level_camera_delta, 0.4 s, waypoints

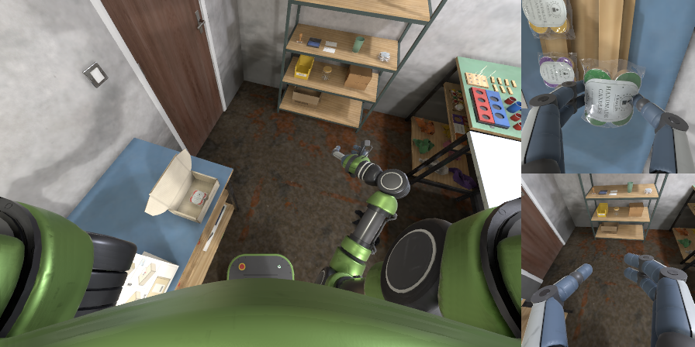R 333 608 428, 11 51 85, 99 -1 -13, 45, tips 0 -31 145, 12 30 146, -12 30 146. L -859 841 61, -2 100 -5, -93 0 38, 53, tips 0 37 146, 12 -33 147, -12 -34 147. Base. Head 0 62. Camera 1791, 0 88 47, 100 0 0

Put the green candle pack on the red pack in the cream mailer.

R500491500500500500501t500500500i500500500m500500500 L500491500500500500484t500494499i500505499m500505499 B500500500
